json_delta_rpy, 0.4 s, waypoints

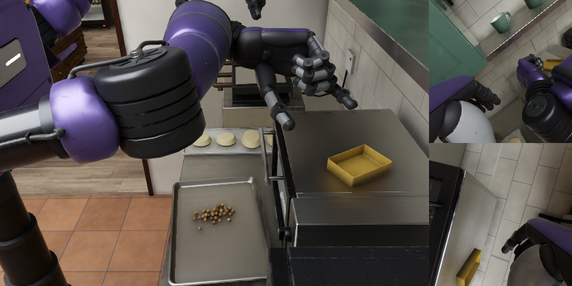R 818 42 374, 44 -79 -42, 87 49 0, 100, tips 26 -4 218, 26 168 219, 11 76 130, -17 70 116, -38 69 105. L 593 300 532, 0 1 -100, -100 0 0, 168, tips 26 19 216, 37 -182 218, 7 -183 219, -22 -184 213, -49 -181 180. Camera 638 -681 774, -6 83 -55, 100 4 -5

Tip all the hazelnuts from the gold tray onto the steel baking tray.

{"done": true}
